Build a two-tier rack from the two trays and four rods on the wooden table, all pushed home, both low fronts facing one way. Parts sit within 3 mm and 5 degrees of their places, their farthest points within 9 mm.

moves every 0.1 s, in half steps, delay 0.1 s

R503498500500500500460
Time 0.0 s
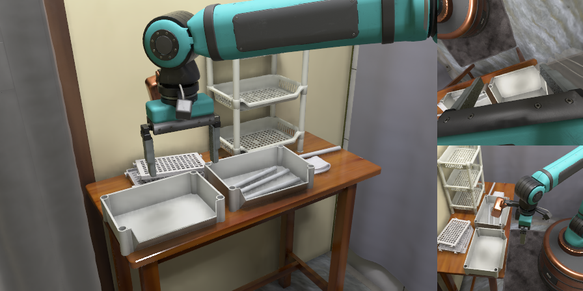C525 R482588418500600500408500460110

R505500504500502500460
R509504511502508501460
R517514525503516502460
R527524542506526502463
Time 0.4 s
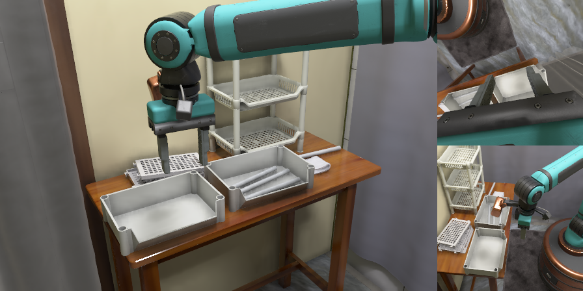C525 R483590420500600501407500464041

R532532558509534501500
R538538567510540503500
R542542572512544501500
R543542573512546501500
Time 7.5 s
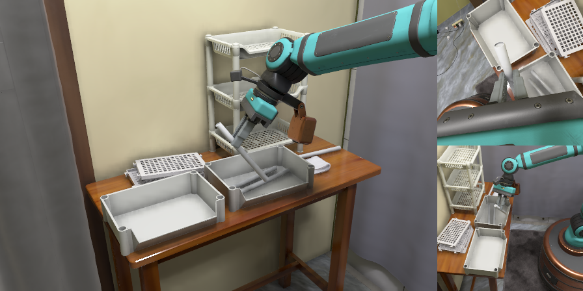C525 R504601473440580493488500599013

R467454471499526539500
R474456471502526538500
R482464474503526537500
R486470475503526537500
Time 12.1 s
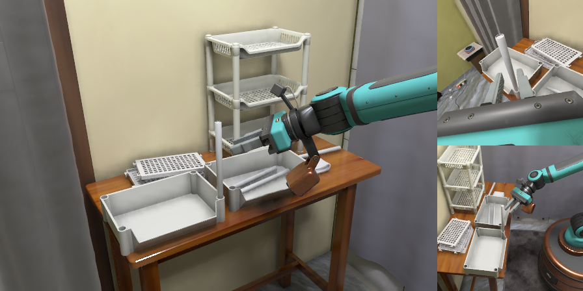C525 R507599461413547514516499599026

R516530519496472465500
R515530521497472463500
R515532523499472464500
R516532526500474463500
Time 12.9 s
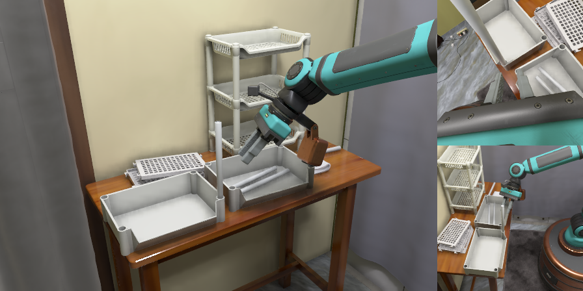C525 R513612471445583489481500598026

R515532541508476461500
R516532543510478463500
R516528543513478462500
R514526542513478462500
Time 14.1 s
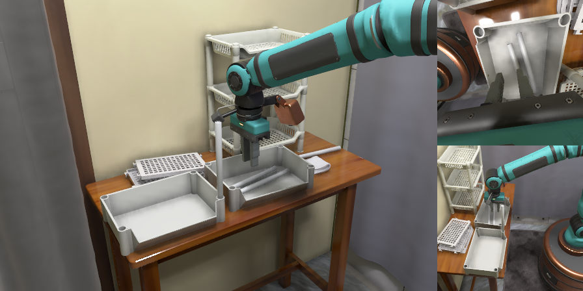C525 R518625492508600505444500583026

R506512519514486481500
R505508514508490489500
hold
R503500502501498498500
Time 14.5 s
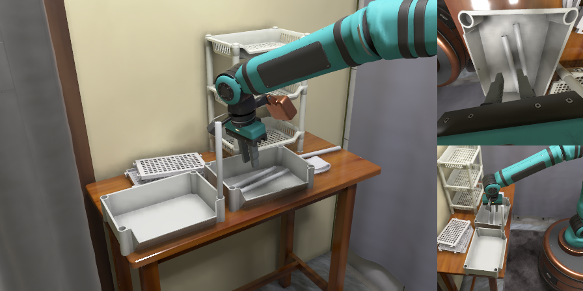C525 R519627495516598512438500579026

hold
hold
R503510500
R506524502
R510548503
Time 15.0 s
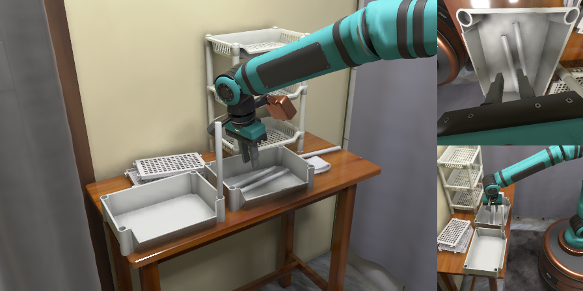C525 R519628496516598512438500578026

R514566505
R515572506503500500500
R514566508
R511550505
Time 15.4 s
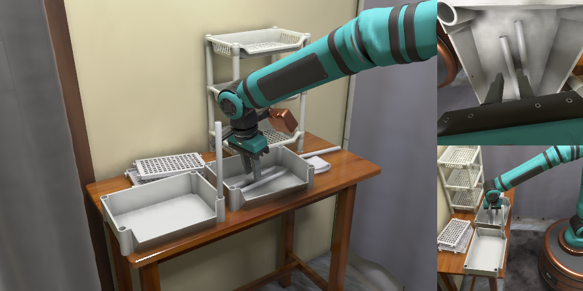C525 R521640497516598513438500578026

R508536503
R506522502
R504512501
hold
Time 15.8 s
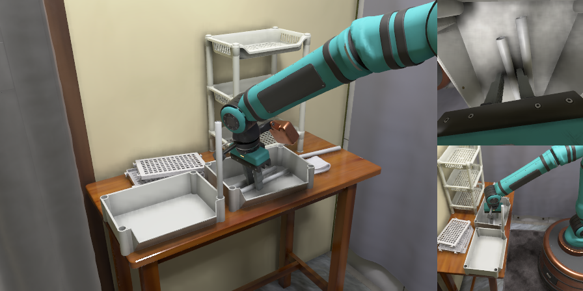C525 R522647498517598513438500578026

hold
hold
R502498501500500500474
hold
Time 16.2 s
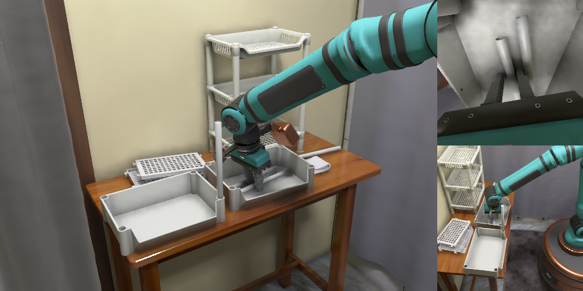C525 R522647498517598514438500578024

hold
R501498498
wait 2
R501484498499502502500
R501468498498502503500
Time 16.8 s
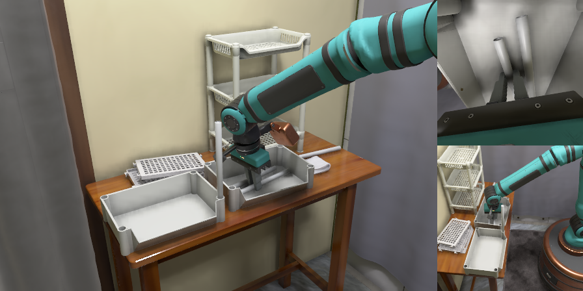C525 R522646498516598513438500579013

R497440498494502508500
R494416495491504513500
R487392491487506518500
R479378485485506521500
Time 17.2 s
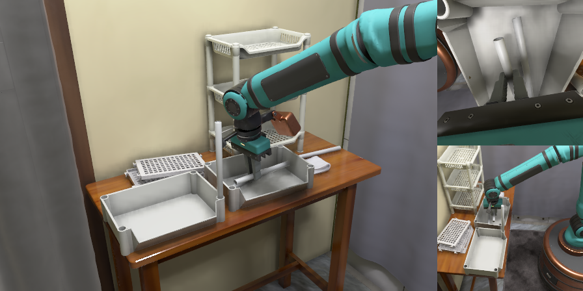C525 R521634497510599508440500580013

R469374478484508523500
R461376472482508524500
R455378467482510524500
R448382462484510525500
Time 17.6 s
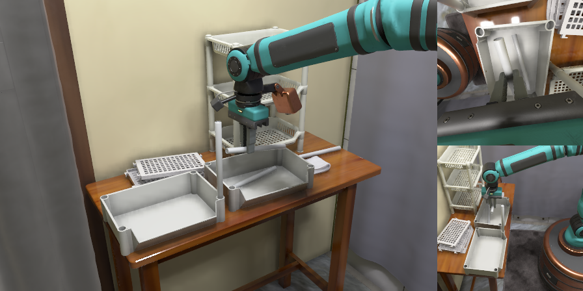C525 R514612493496600498445500583013

R442386458483512527500
R437388454484512528500
R431390452483512530500
R426394449483514530500
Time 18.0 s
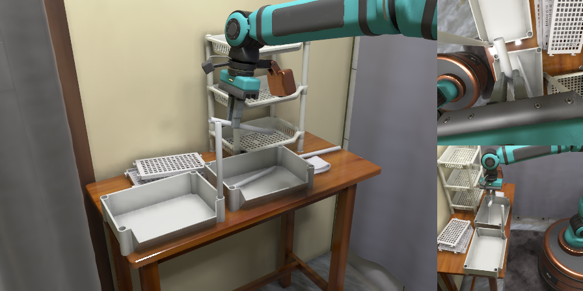C525 R503592485479597489451500587013

R421400445484514533500
R419404441484516533500
R416410439485516534500
R411414435485518534500
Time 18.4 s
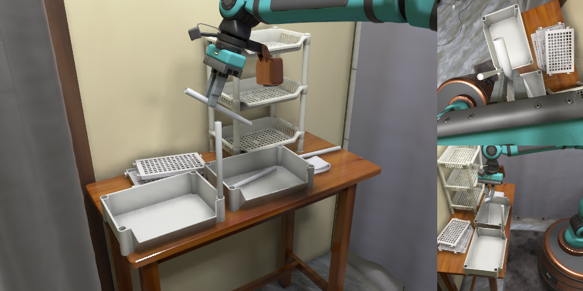C525 R489574475460590482460500591013

R407424430486518537500
R405430426487518538500
R403442422489518539500
R401452418489520539500
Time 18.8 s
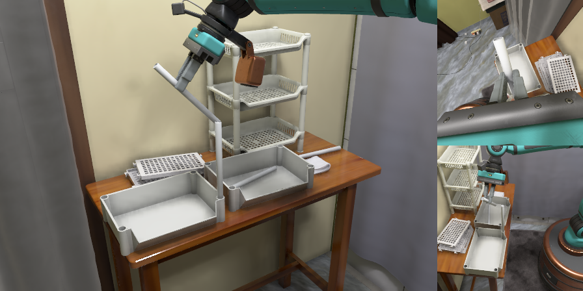C525 R472562462439577481470500595013

R402472417489520539500
R402488417491520540500
R409510417492518541500
R415530419493516540500
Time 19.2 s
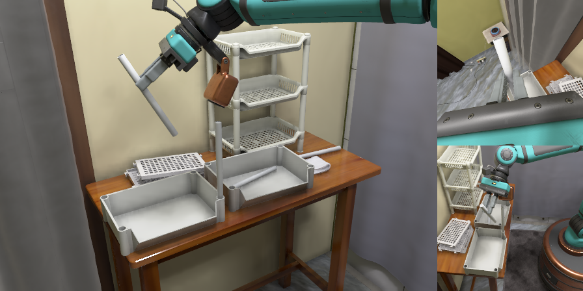C525 R454559447421559485482500598013

R431554428495514538500
R446570438497514535500
R465580453498512530500
R481584464498510526500
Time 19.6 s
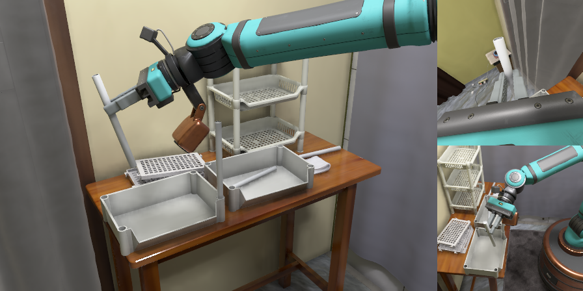C525 R443569435409540491490500599013

R495586476498508523500
R505584484498506520500
R510578493499506519500
R514572495499504514500
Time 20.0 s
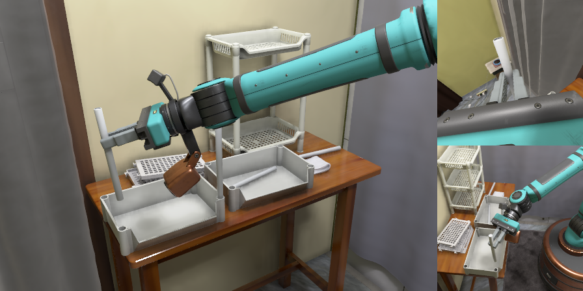C525 R443584432404527494494500600013

R511558498500504510500
R508540499500502507500
R506518499
hold
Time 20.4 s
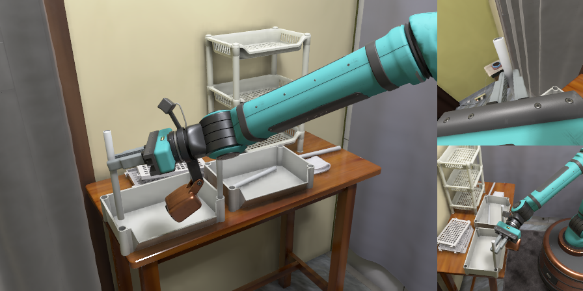C525 R444593432402522496496500600013

R504498498
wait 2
R503504500
R503512500
R500522500
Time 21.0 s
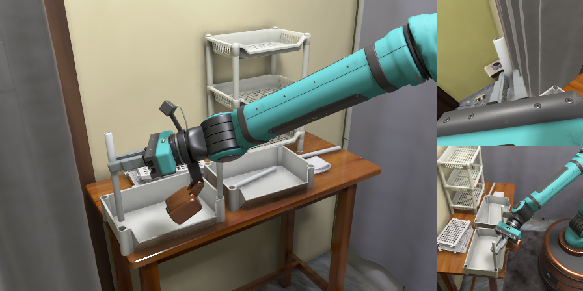C525 R444594432402522496495500600013

R500526500
R500526500
R503522500
R503518500
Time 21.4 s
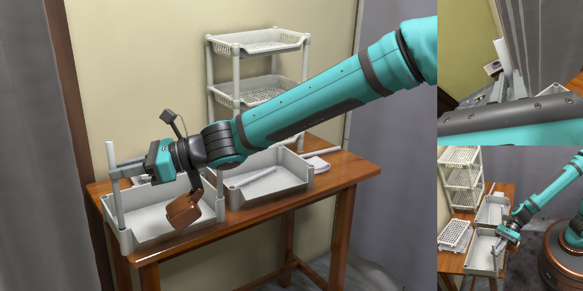C525 R444599432402522496495500600013

R503518500501500498500
R501518498
R501516498501500496500
R500516500
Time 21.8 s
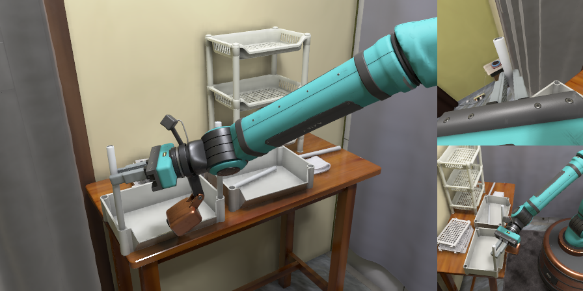C525 R444601432402521495495500600013

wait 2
R501506498500500497500
R501500498501500498500
R501498498
R501498498500500500513
R501498498
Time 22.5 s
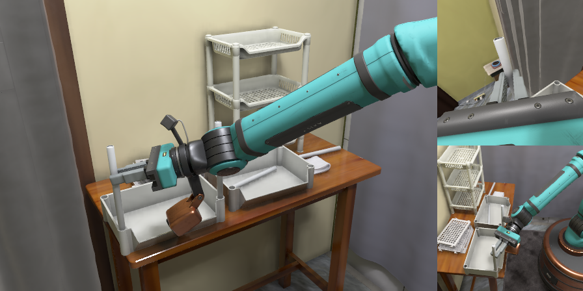C525 R444601432402521495495500600021

hold
hold
R506496499
R516494499
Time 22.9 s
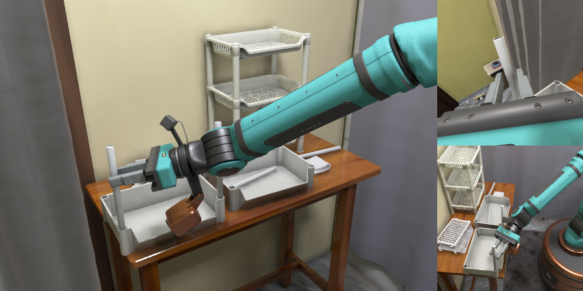C525 R444601432402521495495500600026

R530490500501500498500
R553486499501498496500
R573484498501496491500
R586486498502492484500
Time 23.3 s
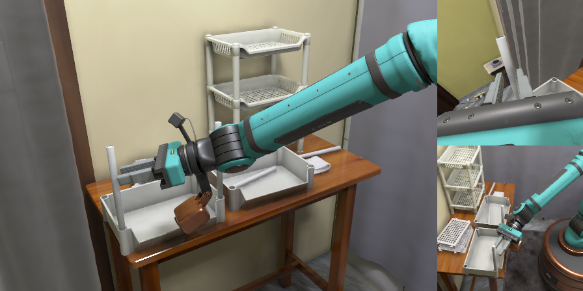C525 R451599432403523494494500600026

R590488499502488477500
R590490499503484472500
R593494501503482468500
R599496503506482465500
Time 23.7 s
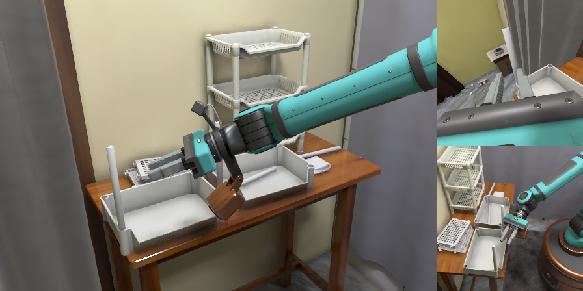C525 R469598432410540485484500599026

R604498506507482460500
R608500511508482459500
R608502521509482457500
R607504530512482457500
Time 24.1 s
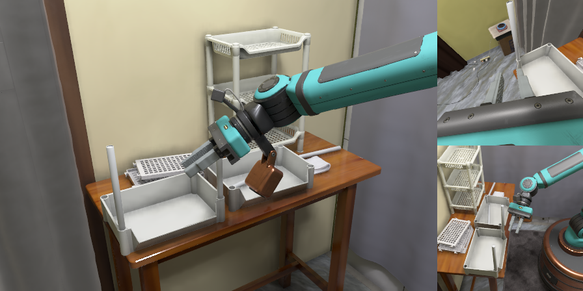C525 R486598434422559480475500597026

R602506540513482458500
R594508551513482458500
R586512562513484458500
R572518574515484459500
